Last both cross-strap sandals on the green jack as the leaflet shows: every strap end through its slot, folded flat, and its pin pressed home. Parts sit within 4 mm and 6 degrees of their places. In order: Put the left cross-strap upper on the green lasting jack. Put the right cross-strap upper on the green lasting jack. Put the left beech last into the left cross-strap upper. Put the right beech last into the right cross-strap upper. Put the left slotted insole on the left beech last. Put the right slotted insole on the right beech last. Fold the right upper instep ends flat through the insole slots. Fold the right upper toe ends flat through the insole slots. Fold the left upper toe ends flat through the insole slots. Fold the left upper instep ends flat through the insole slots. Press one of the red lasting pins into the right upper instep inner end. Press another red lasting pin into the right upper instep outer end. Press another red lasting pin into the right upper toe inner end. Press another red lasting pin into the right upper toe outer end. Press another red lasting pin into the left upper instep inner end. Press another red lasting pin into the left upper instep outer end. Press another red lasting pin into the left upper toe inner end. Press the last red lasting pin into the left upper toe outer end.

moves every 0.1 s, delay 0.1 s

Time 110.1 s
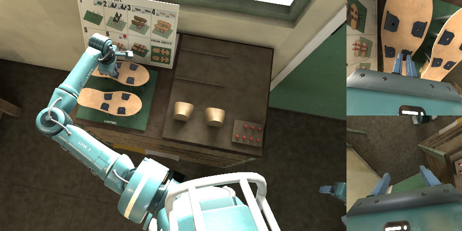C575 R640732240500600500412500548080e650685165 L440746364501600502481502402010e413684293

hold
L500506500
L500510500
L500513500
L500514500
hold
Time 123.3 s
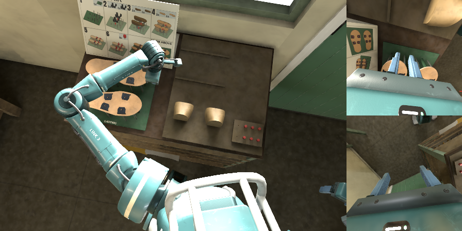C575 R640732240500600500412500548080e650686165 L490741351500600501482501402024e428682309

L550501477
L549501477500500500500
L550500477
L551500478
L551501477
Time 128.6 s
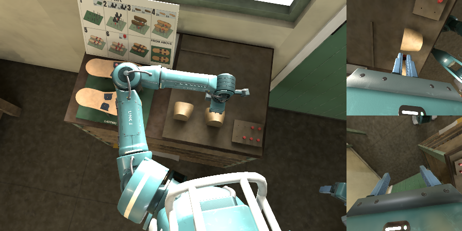C575 R640732240500600500412500548080e650685165 L537740327501600502482502402010e458680324

L449500519
L450500518
L450499518
L450499519
L450500519
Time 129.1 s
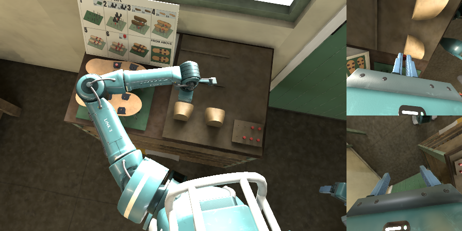C575 R640732240500600500412500548080e650685165 L509739337501600502482502402010e434681314

L451500519
L451500519499500500500
L450500519
L450500519
L450500519
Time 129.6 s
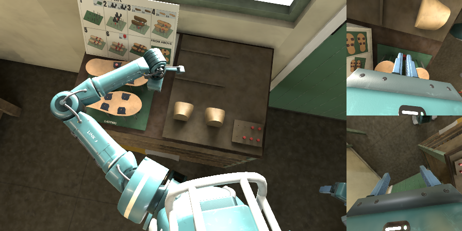C575 R640732240500600500412500548080e650685165 L481739348501600501481501402010e420683301

L449499520
L452500519
L465507513
L479512508
L491509504
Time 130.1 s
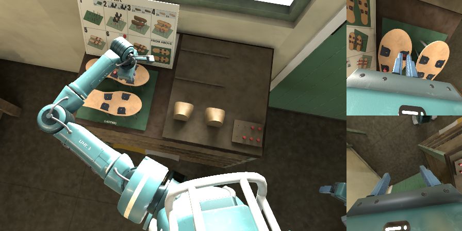C575 R640732240500600500412500548080e650685165 L458741357501600501481501402010e414683294

hold
hold
hold
hold
L500503499
L499506498
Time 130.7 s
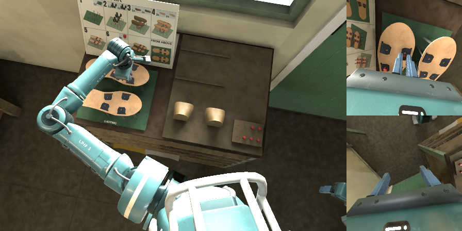C575 R640732240500600500412500548080e650685165 L456743357501600501481501402010e414683294

L499508498
L500508499
L500505500
hold
hold
L500506500
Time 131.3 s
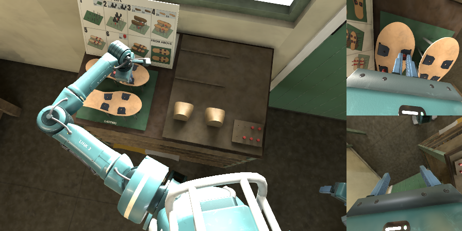C575 R640732240500600500412500548080e650685165 L456746357501600502481502402010e414684294

L500510500
L500513500
L500514500
L500512500
L500509500
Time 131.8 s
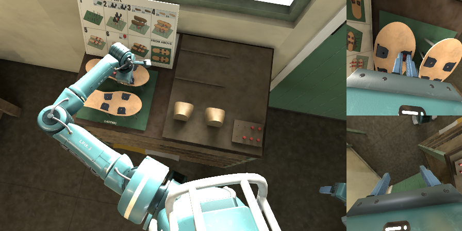C575 R640732239500600500412500548080e650685165 L456748357501600502482502402010e414684294

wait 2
L500504500
L500501500499500500510
L500500500499500500508
L500499500500500500500
hold
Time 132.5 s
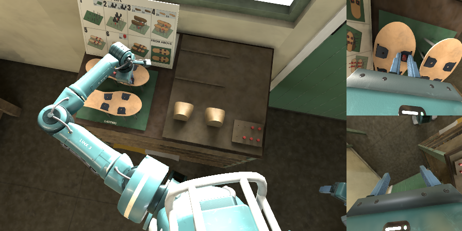C575 R640732240500600500412500548080e650685165 L456749357500600501482501402018e414684294

L501497500500500500504
L501488500
L505479498
L521480490
L537488482
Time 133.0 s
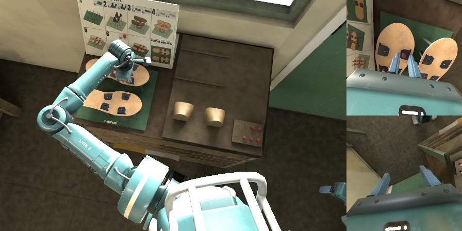C575 R640732240500600500412500548080e650685165 L458742356501600501482501402022e414683294

L546495479501500500500
L547500478
L548501477
L549501476
L548501476e521499523
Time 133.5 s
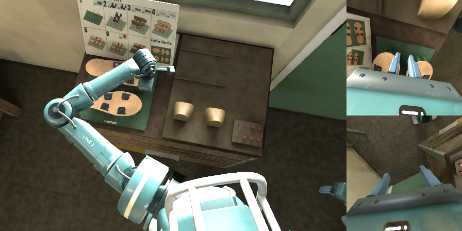C575 R640732240500600500412500548080e650685165 L483740344501600502482502402022e422684303

L547500477e525497524
L548500477
L548501477
L548501478
L548501478
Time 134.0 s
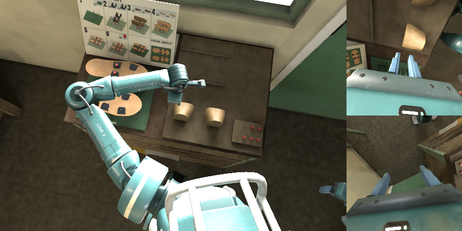C575 R640732240500600500412500548080e650685165 L510741331500600501482501402022e438684316

L548500477
L548500477e546497519
L548501478e548496516
Re500501500 L548500477e550501512
L548500477e553504508
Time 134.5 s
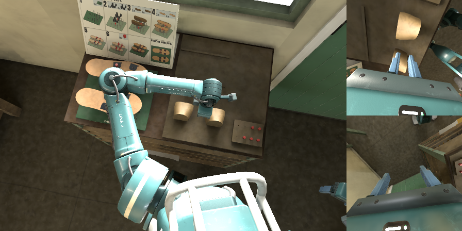C575 R640732240500600500412500548080e650686165 L537741319500600501482501402022e464684326

L548502477e551501505
Re500501500 L547507478501500499500e552503501
L545512479
L543519480
L538528481
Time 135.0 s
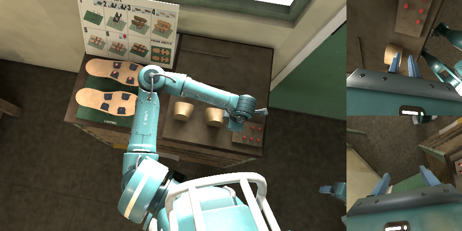C575 R640732240500600500412500548080e650685165 L562745306501600502482502402022e492687325

L532534484
L526536488
L521533491
L515526493
L508514496
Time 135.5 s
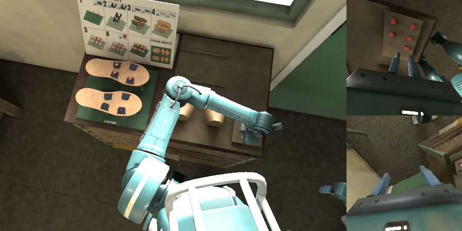C575 R640732240500600500412500548080e650685165 L578762299500600501482501402022e507697320

L502505499
hold
hold
hold
L499507500
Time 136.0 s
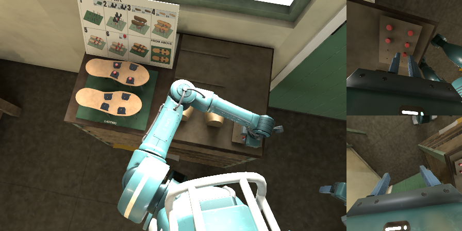C575 R640732240500600500412500548080e650685165 L579765298501600502482502402022e508698319

L499514500
L499513500
L500507500
L500503500
hold
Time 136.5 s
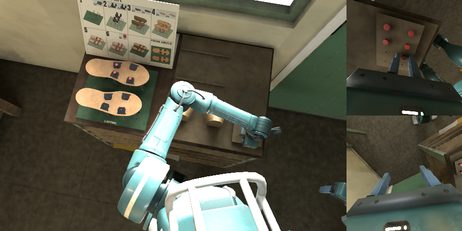C575 R640732240500600500412500548080e650685165 L579770298501600502482502402022e508700319

L500500500500500500478
hold
hold
L500500500
hold
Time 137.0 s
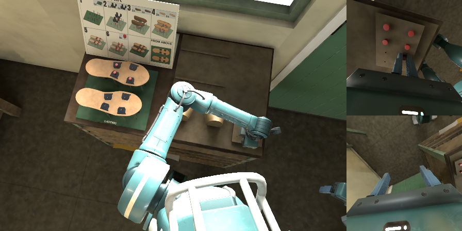C575 R640732240500600500412500548080e650685165 L579770298501600502482502402010e508700319

hold
L499488500
L497475502
L490464507
L481459512
L474458516
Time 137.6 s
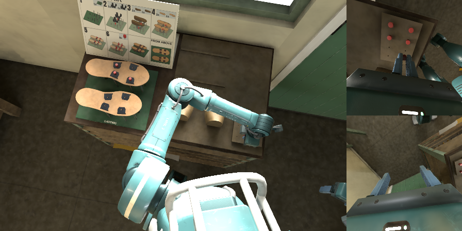C575 R640732240500600500412500548080e650685165 L576758300501600502482502402010e502693322

L470461518
L464468522
L458476526
L454487528
L452494529499500501500
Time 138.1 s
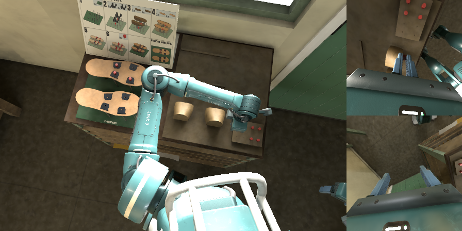C575 R640732240500600500412500548080e650685165 L556740312502600502482502402010e478685327

L453498528
L452500528e450496493
L452501528
L452500529
L452500529
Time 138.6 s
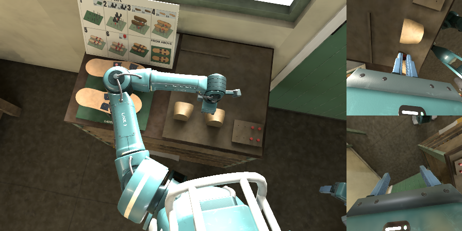C575 R640732240500600500412500548080e650685165 L530740328501600501482501402010e451684322

L453499529
L453499529
L453500529
L453500528
L453500529
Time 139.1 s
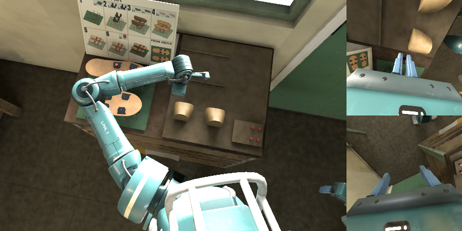C575 R640732240500600500412500548080e650685165 L503739344501600501482502402010e432684312

L453500529
L453500529500500500500e483497487
L452500529e486496488
L453499529
L453500529
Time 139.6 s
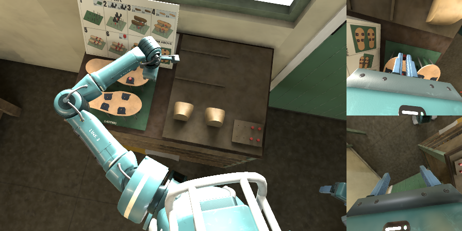C575 R640732240500600500412500548080e650685165 L477739360501600501482501402010e423683305

L454501528
L466507520
L479511512
L491508506
L498503502
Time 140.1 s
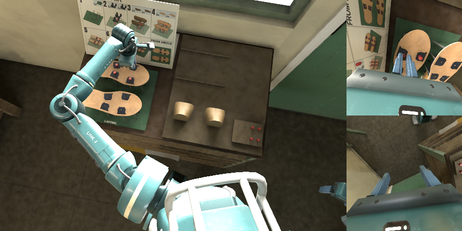C575 R640732240500600500412500548080e650685165 L458742370501600502482502402010e422684304

L500501500
hold
hold
Re500506501 L500503499e500506500
L500507499
L500508499
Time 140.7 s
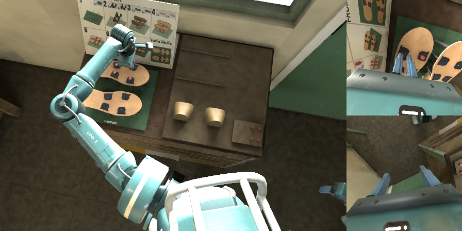C575 R640732240500600500412500548080e650686165 L458744370501600502482502402010e422686303

L500506500
L500505500
hold
hold
L500502500499500500500
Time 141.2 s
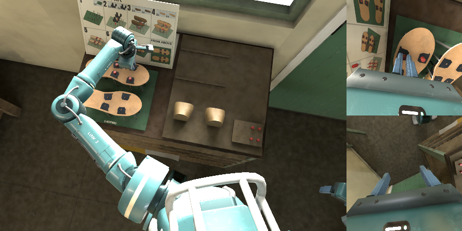C575 R640732240500600500412500548080e650686165 L458746370501600502482502402010e422686303

hold
hold
L500506500
L500510500
L500513500
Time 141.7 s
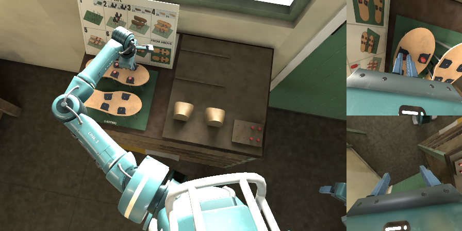C575 R640732240500600500412500548080e650686165 L458747370501600501482502402010e422686304

L500514499
L500513499
hold
hold
L499505500
L499501500499500500510
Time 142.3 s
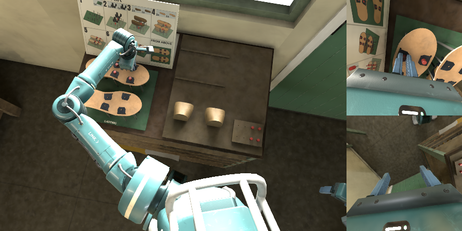C575 R640732239500600500412500548080e650686165 L458748370501600502482502402010e422687304

L499500500500500500508
L500499500500500500500
hold
L501497500500500500505
L502487499
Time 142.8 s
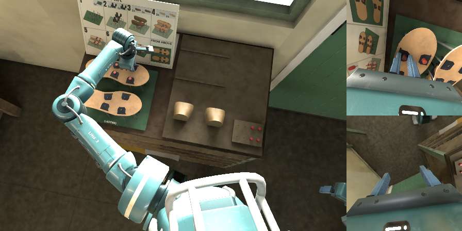C575 R640732240500600500412500548080e650686165 L458748370501600501482501402023e422686304

L506477497
L523481490
L540490481
L549496477
L550499476
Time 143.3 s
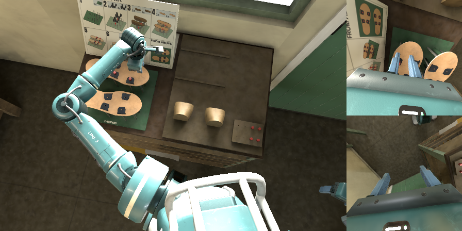C575 R640732240500600500412500548080e650686165 L473740363501600502482502402023e424686305

L550501476e515499514
L550501476e518497516
L550501476500500500500
L550501476
L550501476
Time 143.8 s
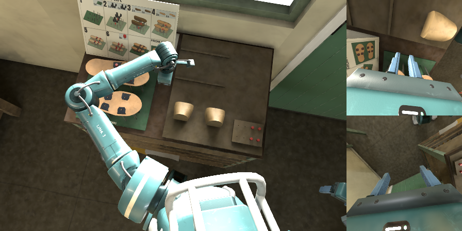C575 R640732240500600500412500548080e650686165 L501741350501600501482502402023e435685314

L549500477
L551500476
L551501476
L549501477e540499515
L550501477e543499513
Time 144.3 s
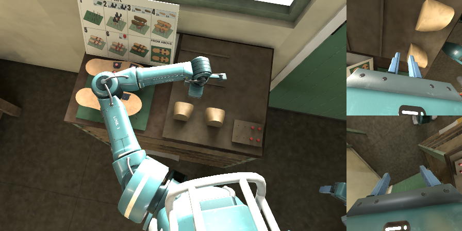C575 R640732240500600500412500548080e650686165 L529741337501600501482501402023e454686323

L551500476e547498511
L551500476e549499508
L549500477e548502504
L549502477
L549507477
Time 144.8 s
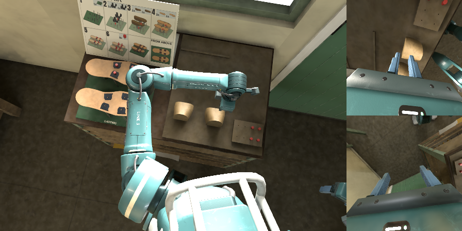C575 R640732240500600500412500548080e650686165 L557741324501600500482501402023e481687327

L548513477501500500500
L545520479
L540528481
L535534483
L531535486
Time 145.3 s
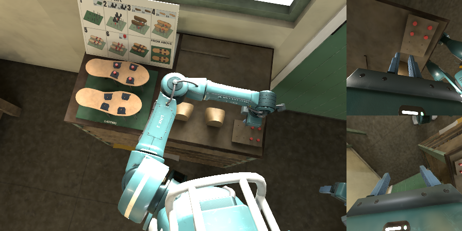C575 R640732240500600500412500548080e650686165 L580754313500600501482501402023e505693321

L525532489
L519526491
L510515495500501499500
L504505499
hold
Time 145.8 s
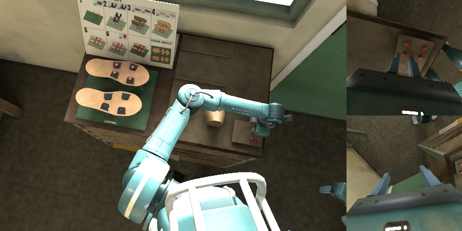C575 R640732240500600500412500548080e650686165 L588765309500600501482501402023e514699316

hold
hold
L500507500500500500497
L500514500500500500497
L500513500
L499508501
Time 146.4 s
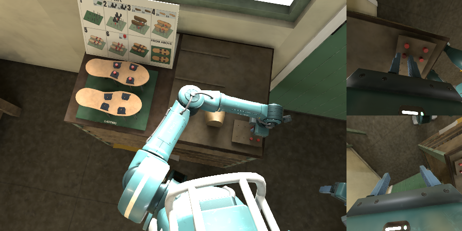C575 R640732240500600500412500548080e650686165 L589768309501600501481501402020e514701315

hold
L500501500
L501500500500500499480
hold
hold
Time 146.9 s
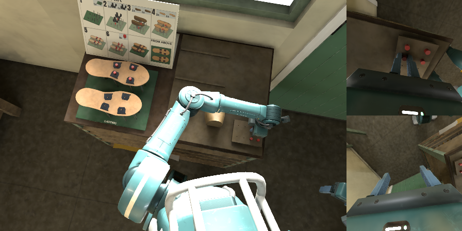C575 R640732240500600500412500548080e650686165 L589770309501600501481501402011e514702316

hold
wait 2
L499487500
L496474501
L485465503
L474462505
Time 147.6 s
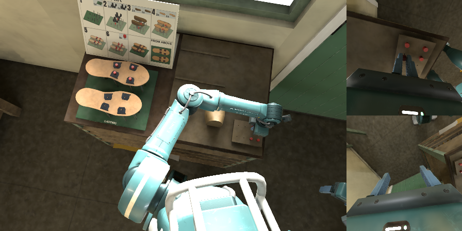C575 R640732240500600500412500548080e650686165 L587762309502600501481501402010e510697318

L465461507500500501500
L460462508
L455468508
L451475508
L447484509
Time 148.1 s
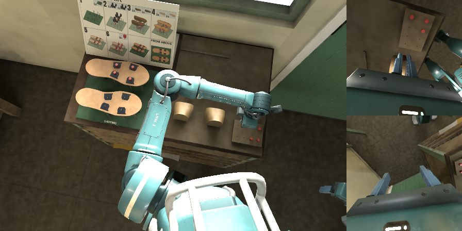C575 R640732240500600500412500548080e650686165 L566743313502600502481502402010e489687326

L444492510
L443497510
L444499510
L444500510
L444500509
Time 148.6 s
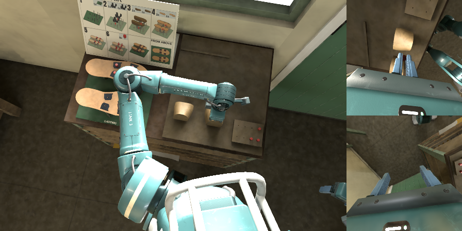C575 R640732240500600500412500548080e650686165 L536739319502600502481502402010e457686324

L443500509e444495479
L444500510
L444500510
L444500510
L445500510499500501500
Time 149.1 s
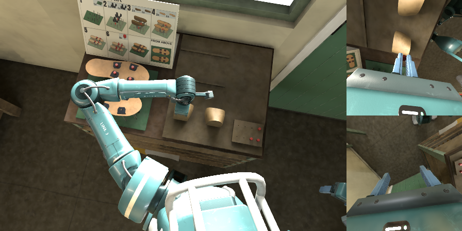C575 R640732240500600500412500548080e650687165 L505739324502600502481502402010e428685309

L445500509
L445500510
L445500510500500500500
L445500510
L445500510
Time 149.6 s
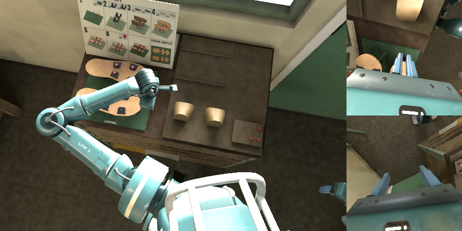C575 R640732240500600500412500548080e650687165 L474739330501600501481502402010e409684286

L446499510
L446499510
L445500510e490500474
L447501510e493502479
L459507508
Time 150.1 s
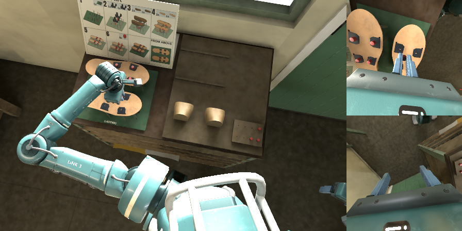C575 R640732240500600500412500548080e650686165 L444739335501600502481502402010e403683270

L475512505
L489509502
hold
hold
hold
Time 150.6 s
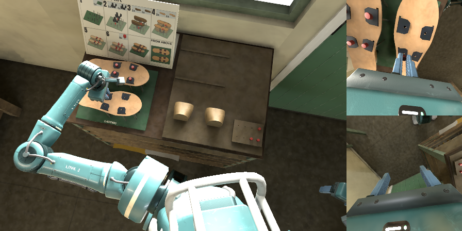C575 R640732240500600500412500548080e650686165 L434743337501600502481502402010e402683268

hold
L500503500
L499507501
L499507501
L500504500
L501502500
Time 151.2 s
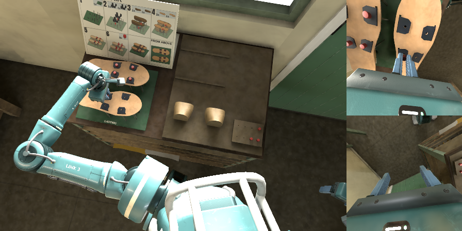C575 R640732240500600500412500548080e650686165 L434745337501600502481502402010e402683268

L501502500
L501502500
L502501500
hold
L502500500499500499500
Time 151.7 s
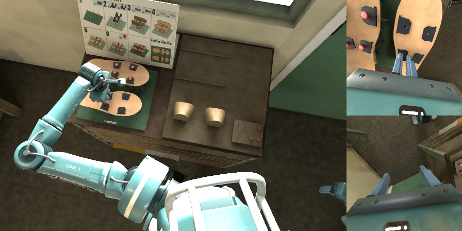C575 R640732240500600500412500548080e650686165 L434746337500600502481502402010e402683268

L502501500
L502502500
hold
L502502500
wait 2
L502506500
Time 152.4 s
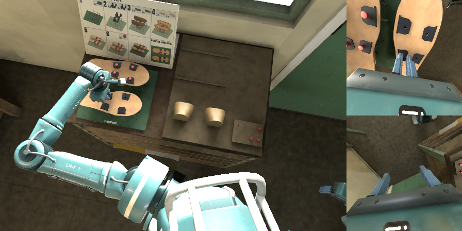C575 R640732240500600500412500548080e650686165 L434746337500600501482501402010e403683269

L502510499
L501512499
L501513499
L501512500
hold
